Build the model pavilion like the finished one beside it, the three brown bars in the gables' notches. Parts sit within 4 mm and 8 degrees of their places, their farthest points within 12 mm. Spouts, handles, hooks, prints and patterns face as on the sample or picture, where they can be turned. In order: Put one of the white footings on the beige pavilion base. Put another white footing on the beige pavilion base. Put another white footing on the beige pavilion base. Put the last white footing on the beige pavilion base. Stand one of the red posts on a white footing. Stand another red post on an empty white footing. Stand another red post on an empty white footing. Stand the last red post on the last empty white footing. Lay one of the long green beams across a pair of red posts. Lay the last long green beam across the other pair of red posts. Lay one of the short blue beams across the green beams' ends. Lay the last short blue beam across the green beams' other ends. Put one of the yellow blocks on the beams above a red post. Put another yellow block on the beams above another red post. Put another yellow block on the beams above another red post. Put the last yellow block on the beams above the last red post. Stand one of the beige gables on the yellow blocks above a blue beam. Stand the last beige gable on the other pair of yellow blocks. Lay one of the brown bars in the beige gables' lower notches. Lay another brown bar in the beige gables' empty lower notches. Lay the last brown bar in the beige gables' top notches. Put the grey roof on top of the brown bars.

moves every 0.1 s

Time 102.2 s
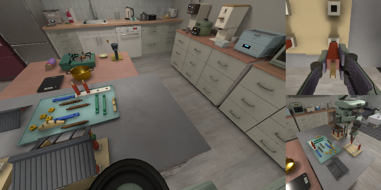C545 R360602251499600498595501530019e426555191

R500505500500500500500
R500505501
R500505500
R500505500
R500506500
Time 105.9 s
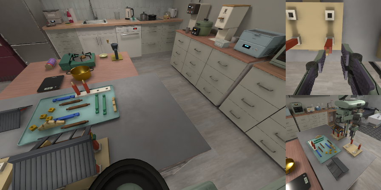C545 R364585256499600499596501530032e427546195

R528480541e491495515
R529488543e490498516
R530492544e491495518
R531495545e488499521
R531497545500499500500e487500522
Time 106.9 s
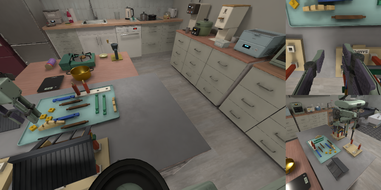C545 R397578303500600498595501531036e415543220

R531504545e489501537
R531505544
R530506544e492503540
R530506545501499499500e494504542
R530506545e498501542
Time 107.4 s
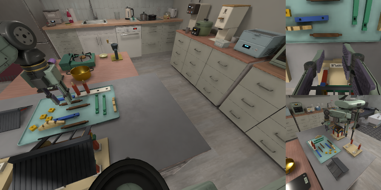C545 R413581328500600498595500531036e411543242

R531506545
R530507543
R530508543
R530508544
R529509542
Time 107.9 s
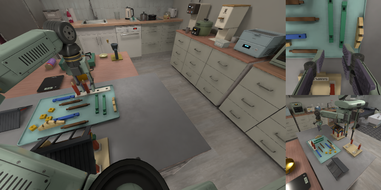C545 R430585352500600499595500531036e414542266

R528510540
R524511534
R519511528
R512513519
R507513512
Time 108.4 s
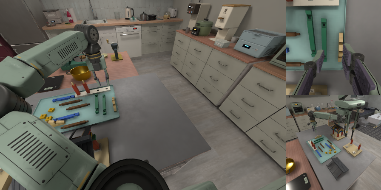C545 R442591369500600499595500532036e419544284

R503509505
hold
hold
hold
hold
B500502500
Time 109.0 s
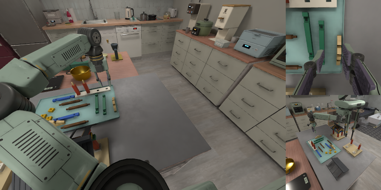C545 R443593371500600499595500531036e419545285

B500506500
B500511500
B500516500
B500520500
B500524500
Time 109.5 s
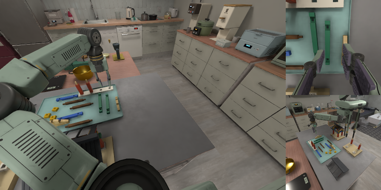C545 R443593371500600499595500531036e419545285

B500528500
B499531500
B499534499
B500536499
B500539500
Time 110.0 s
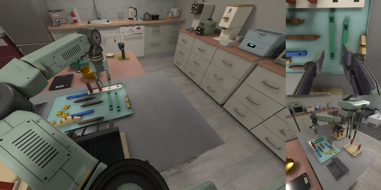C545 R443593371500600499595500531036e419545285

B500541500
B500542500
B500542500
B499544500
B499543500
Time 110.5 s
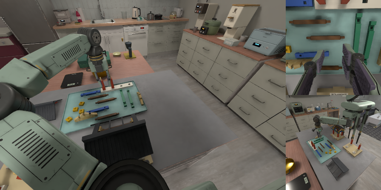C545 R443593371500600499595500531036e419545285

B500543499
B500541499
B500539500
B499539500
B499537500
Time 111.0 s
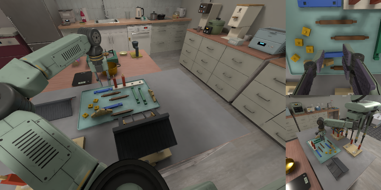C545 R443593371500600499595500531036e419545285

B500534500
B500530500
B500527500
B500523500
B500520500
